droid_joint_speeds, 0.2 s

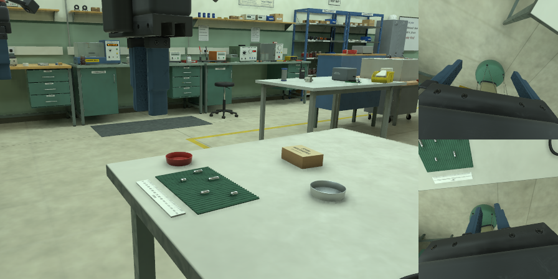R joints 105 59 -97 116 -81 92 -119, 685 -291 188, -1 0 -100, -7 -100 0, 28. L joints 94 51 -81 124 99 -98 74, 618 174 201, 0 0 -100, 0 -100 0, 110. Torso joints 613. Camera 473 -636 250, 64 72 -26, 75 -66 1

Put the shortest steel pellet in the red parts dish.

[-0.19, -0.37, -0.01, -0.33, -0.13, -0.16, 0.14, 0.75, 0.00, 0.00, 0.00, 0.00, 0.00, 0.00, 0.00, 0.00, 0.000]
